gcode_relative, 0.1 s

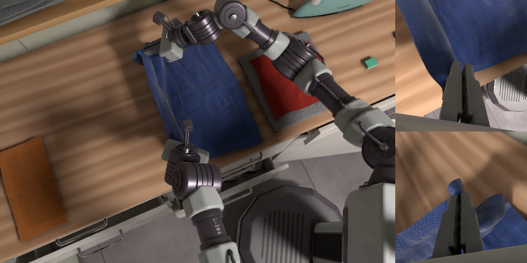R 704 -489 118, 79 9 -61, 5 -100 -9, 4. L 534 -218 116, 3 -43 -90, -98 17 -11, 3. Camera 479 5 1097, 3 -26 -96, -99 -13 0

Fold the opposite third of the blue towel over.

T1 G91 G1 X1.1 Y0.8 Z8.3 A0.4 B-0.8 C0.0 S0.0
T2 G91 G1 X1.5 Y1.2 Z7.8 A0.4 B-0.7 C0.0 S4.6
